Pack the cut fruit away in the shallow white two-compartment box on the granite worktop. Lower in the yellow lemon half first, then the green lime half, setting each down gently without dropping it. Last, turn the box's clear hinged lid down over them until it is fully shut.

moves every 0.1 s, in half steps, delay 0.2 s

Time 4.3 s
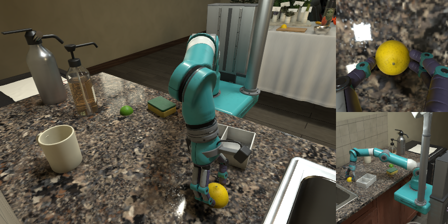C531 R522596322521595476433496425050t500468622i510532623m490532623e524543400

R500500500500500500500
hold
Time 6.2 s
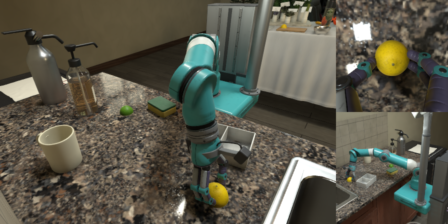C531 R522596323520595476433496425042t500471622i510527623m490529623e524543400

R449472513495486503500
R428470524492478505500
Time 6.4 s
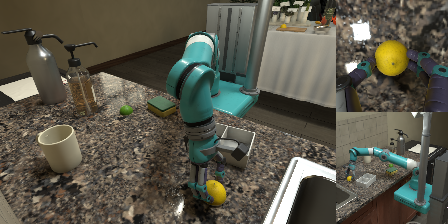C531 R520594323520595476434494425042t500471622i510527623m490529623e524543401

R420466538494474506500
R424462552500472507500
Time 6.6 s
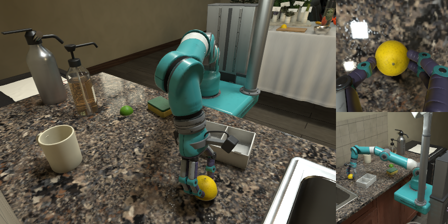C531 R513591324520595475439492421042t500471622i510527623m490529623e521542401

R436460564506472506500
R448460575512472504500
